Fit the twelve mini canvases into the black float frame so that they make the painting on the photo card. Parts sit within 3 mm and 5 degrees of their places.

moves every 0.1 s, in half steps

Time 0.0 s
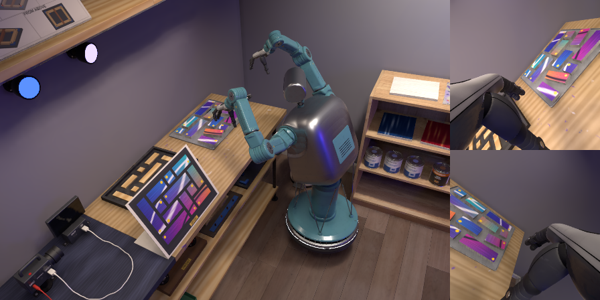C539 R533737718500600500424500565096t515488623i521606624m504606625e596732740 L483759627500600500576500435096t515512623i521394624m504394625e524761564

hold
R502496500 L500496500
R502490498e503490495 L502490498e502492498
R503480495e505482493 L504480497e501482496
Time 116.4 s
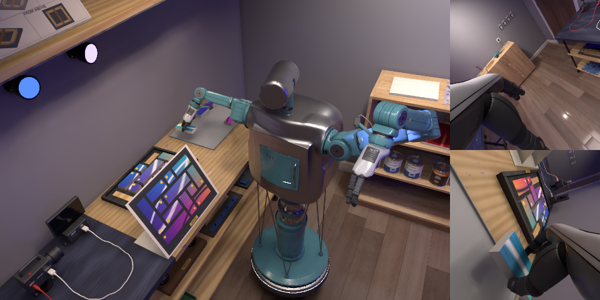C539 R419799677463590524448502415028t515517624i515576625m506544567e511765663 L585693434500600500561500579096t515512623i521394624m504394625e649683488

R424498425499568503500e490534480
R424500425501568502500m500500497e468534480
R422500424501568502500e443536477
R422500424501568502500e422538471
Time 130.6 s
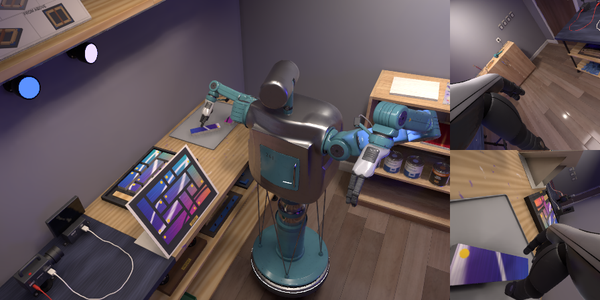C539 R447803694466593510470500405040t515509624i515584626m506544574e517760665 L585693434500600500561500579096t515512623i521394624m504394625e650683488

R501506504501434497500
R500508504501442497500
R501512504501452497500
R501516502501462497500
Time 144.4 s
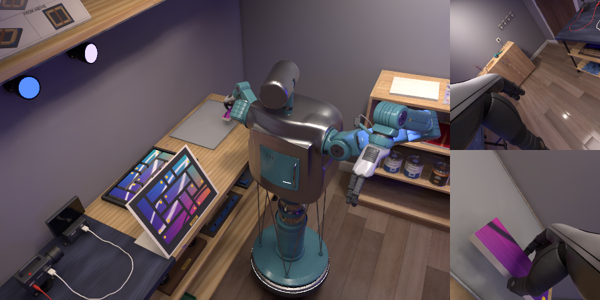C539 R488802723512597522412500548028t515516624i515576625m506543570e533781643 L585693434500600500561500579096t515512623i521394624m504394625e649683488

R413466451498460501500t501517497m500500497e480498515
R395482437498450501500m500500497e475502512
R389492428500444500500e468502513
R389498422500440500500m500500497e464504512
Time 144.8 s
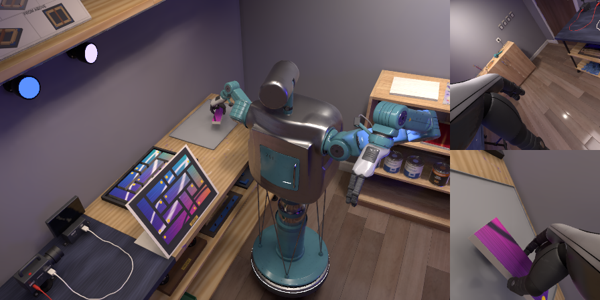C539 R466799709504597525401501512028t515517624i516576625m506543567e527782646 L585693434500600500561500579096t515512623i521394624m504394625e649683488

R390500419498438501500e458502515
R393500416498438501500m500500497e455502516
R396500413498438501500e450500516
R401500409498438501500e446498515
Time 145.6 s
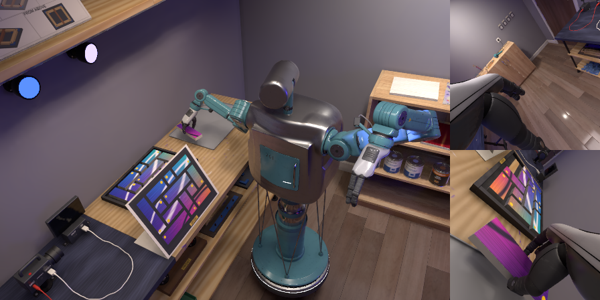C539 R424799669483597517431501428028t515517624i516576625m506544563e505781652 L585693434500600500561500579096t515512623i521394624m504394625e649683488

R424500391498434501500
R428500387498434501500
R431500383498434501500
R436498379500434500500e413486488
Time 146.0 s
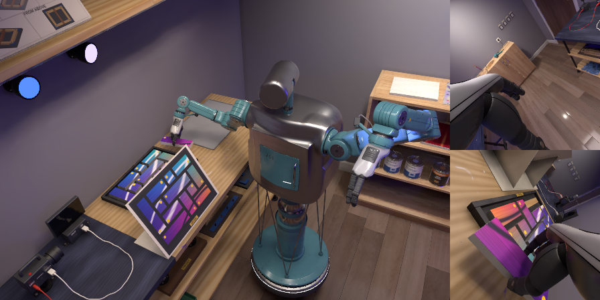C539 R409799644477597507473501404028t515517624i516576625m506544563e489777653 L585693434500600500561500579096t515512623i521394624m504394625e649683488

R443498379500436500500
R450500376498436501500
R455500372498436501500
R460498369498436501500
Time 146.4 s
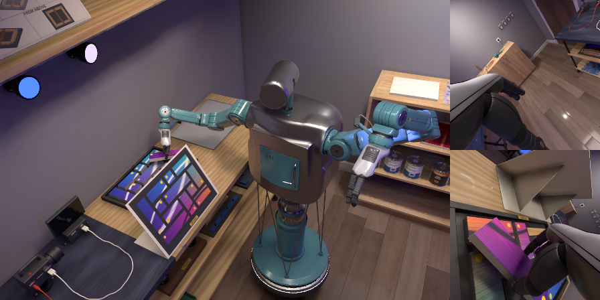C539 R398799617477597496520501402028t515517624i516576625m506544563e470773648 L585693434500600500561500579096t515512623i521394624m504394625e649683488

R464498368498436501500
R471500369498438501500
R476500372498442501500
R482500380498446501500
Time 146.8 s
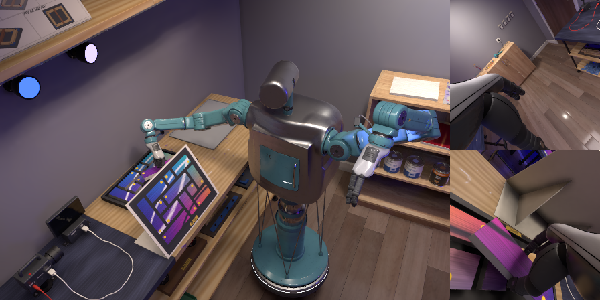C539 R393799589481597486560500420028t515517624i516576625m506544563e451764637 L585693434500600500561500579096t515512623i521394624m504394625e649683488

R486500391498452501500
R488504395498454501500
R490510394498456501500
R493518403498460501500
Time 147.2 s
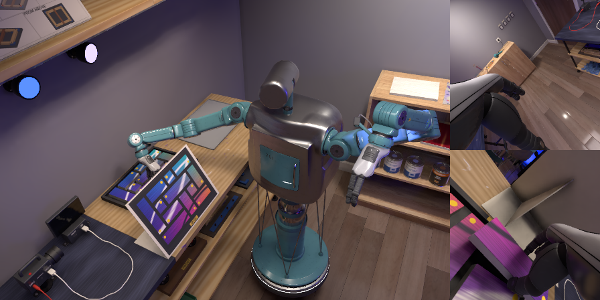C539 R391800570486597481581500441028t515517624i516576625m506544563e439760618 L585693434500600500561500579096t515512623i521394624m504394625e649683488

R498528430500472500500
R501534459500484500500
R501532482
R500524496499498503500
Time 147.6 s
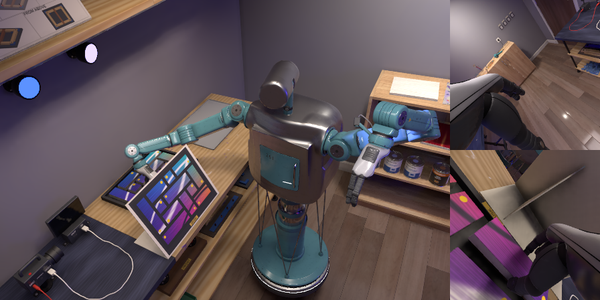C539 R391807559490597479588499453028t515517624i516576625m506544563e436760605 L585693434500600500561500579096t515512623i521394624m504394625e649683488

hold
hold
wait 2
R499502498
R499506496497502499500
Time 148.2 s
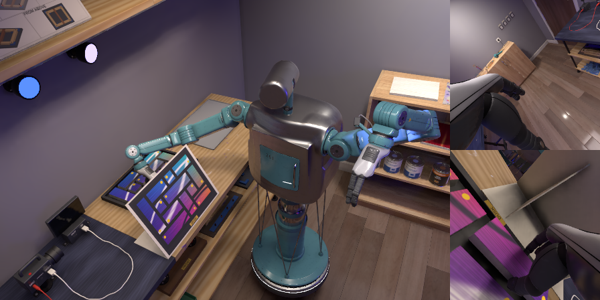C539 R391808559489597479589500454028t515517624i516576625m506544563e436760605 L585693434500600500561500579096t515512623i521394624m504394625e649683488

R499510496497504499500
R499510498497504499500
R500512500
R500512500
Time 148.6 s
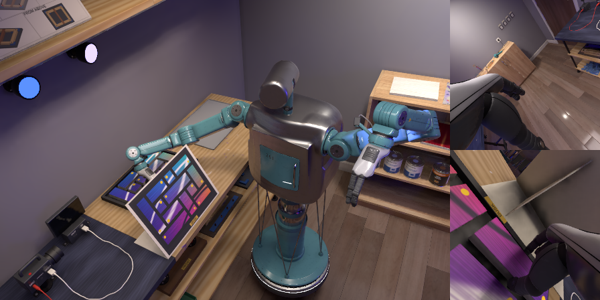C539 R391811559489597477587498452028t515517624i516576625m506544563e437761604 L585693434500600500561500579096t515512623i521394624m504394625e649683488

R500512500
R500512500
R499508498
hold
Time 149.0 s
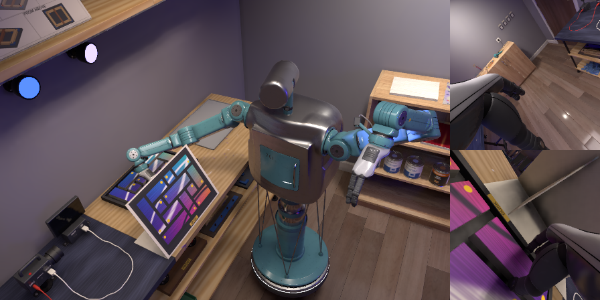C539 R391813559489597477588498452028t515517624i516576625m506544563e437761604 L585693434500600500561500579096t515512623i521394624m504394625e649683488

hold
Rt501514498i501486498
Rt500506499i500494499
Rt500499500i500501500
Rt500499500
Rt500498500i500501500
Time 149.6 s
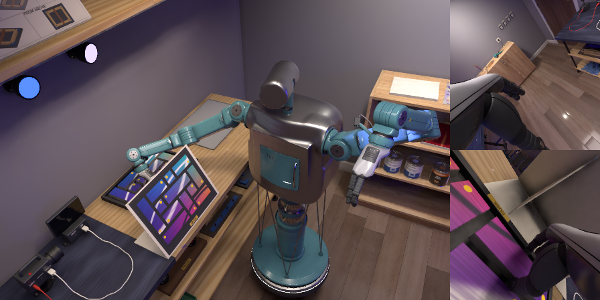C539 R391813559489597477588499452030t515516624i516579626m506544563e437762604 L585693434500600500561500579096t515512623i521394624m504394625e649683488

Rt500497500i500501500
hold
R500488500
R500470500t499496500
R501446502
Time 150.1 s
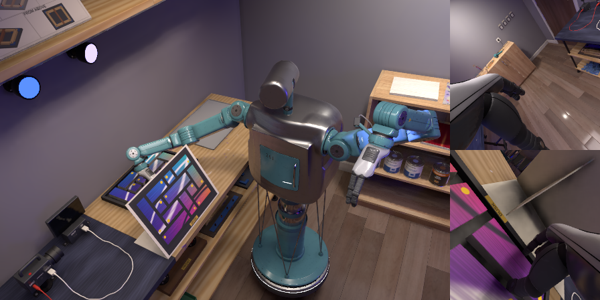C539 R391810558489597477587499452033t515514624i516579626m506544563e437761605 L585693434500600500561500579096t515512623i521394624m504394625e649683488

R502428506500502500500i500501500m500499503
R507416523498512501500t500494500i500507500m500500506e499474563
R516412541496524501500t500492500i499510500m500500506e510470600
R525432552496530501500m500500506
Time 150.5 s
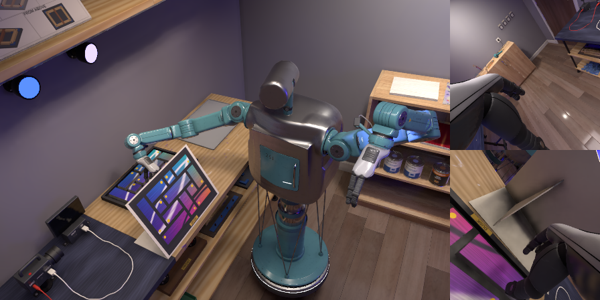C539 R392793563486596478583499444041t515508624i516586626m506544568e437756617 L585693433500600500561500579096t515512623i521394624m504394625e649683488

R528460553496530501500m500500505
R527480552496530500500m500500504
R524484549496530500500
R527486556496532501500
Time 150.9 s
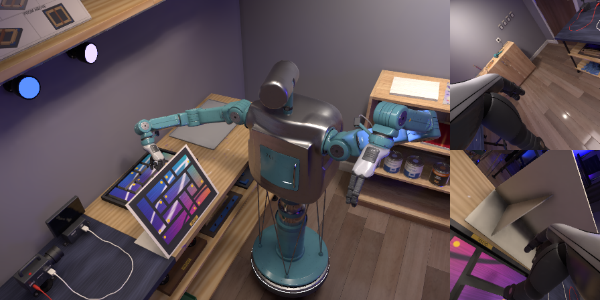C539 R398787574480596479569499427047t515504624i515589626m506544574e445755636 L585693434500600500561500579096t515512623i521394624m504394625e649683488

R532492569497540503500
R537498580498546505500
R542500593498552505500
R548500608498562505500
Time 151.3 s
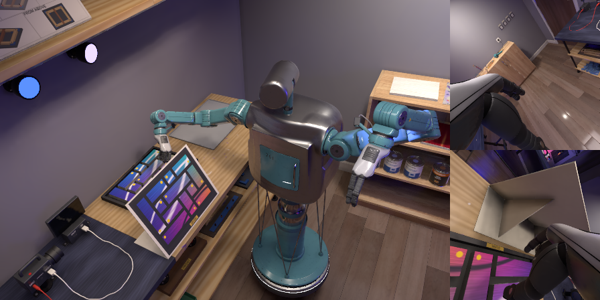C539 R405785590470594485542499409047t515504624i515589626m506544574e463768647 L585693434500600500561500579096t515512623i521394624m504394625e649683488

R553500616500568506500
R555502620501570508500
R554502618501570508500
R554502618500570506500
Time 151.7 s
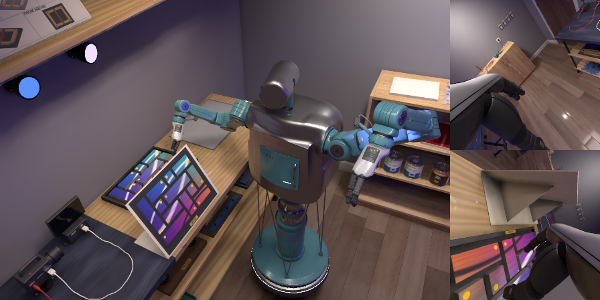C539 R416785616461592502492499400047t515504624i515589626m506544574e490779652 L585693434500600500561500579096t515512623i521394624m504394625e649683488

R551502611502568506500
R545502601504560505500
R538502584504550505500e565516480
R530502568504542505500
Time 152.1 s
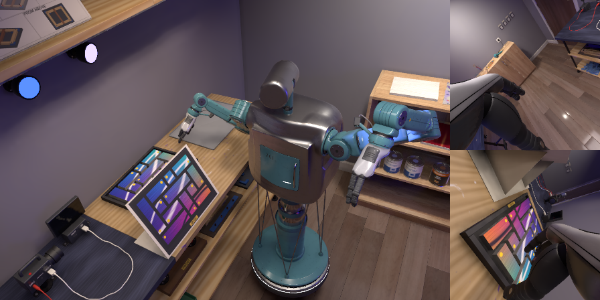C539 R424785636462590519454499411047t515504624i515589626m506544574e509783649 L585693434500600500561500579096t515512623i521394624m504394625e649683488

R522502549503530503500
R515502533503520501500
R507500519502512499500
hold
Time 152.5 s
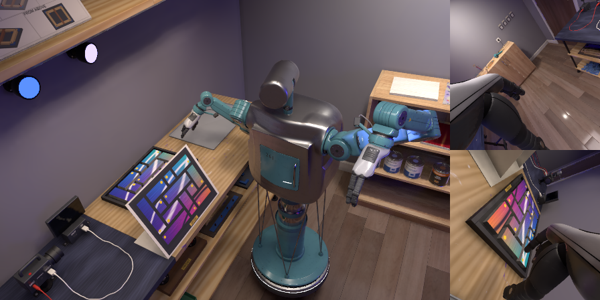C539 R429785647465589529436500423047t515504624i515589626m506544574e514784648 L585693434500600500561500579096t515512623i521394624m504394625e650683488

R500500500500500500500
hold
hold
hold
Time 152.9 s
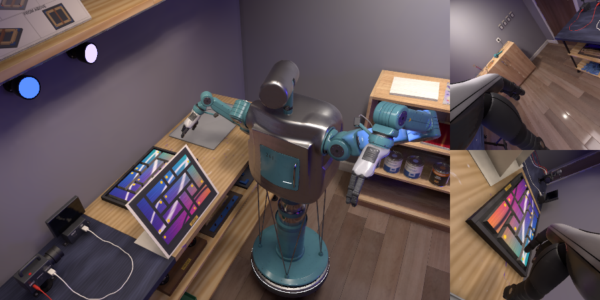C539 R429785647465589529436500423047t515504624i515589626m506544574e514784648 L585693434500600500561500579096t515512623i521394624m504394625e650683488

hold
hold
hold
hold
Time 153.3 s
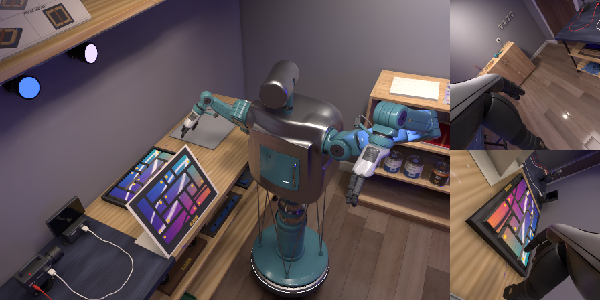C539 R429785647465589529436500423047t515504624i515589626m506544574e514784648 L585693434500600500561500579096t515512623i521394624m504394625e650683488

hold
hold
hold
hold
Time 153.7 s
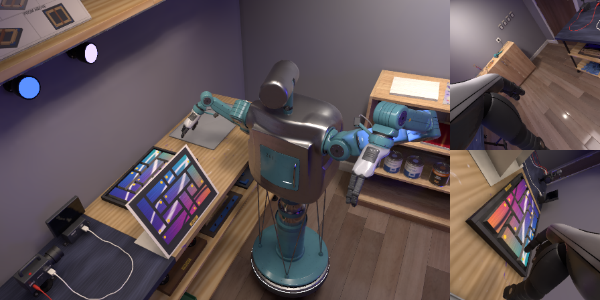C539 R429785647465589529436500423047t515504624i515589626m506544574e514784648 L585693434500600500561500579096t515512623i521394624m504394625e650683488

done
